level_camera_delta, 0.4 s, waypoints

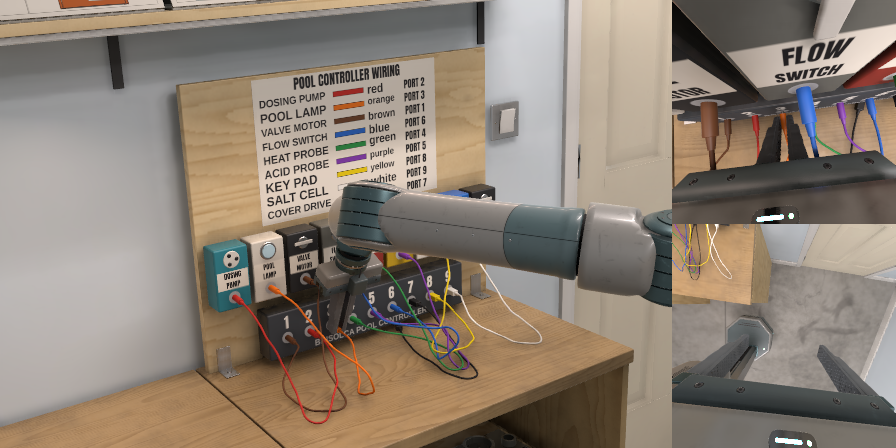R 767 222 1728, 0 100 0, 85 0 53, 128. L -37 722 1688, -21 91 34, 85 0 53, 10. Base. Camera 783, -2 29 96, 100 5 0

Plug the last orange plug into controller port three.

R498501502500500500500 L495499507502500502490 B500500500
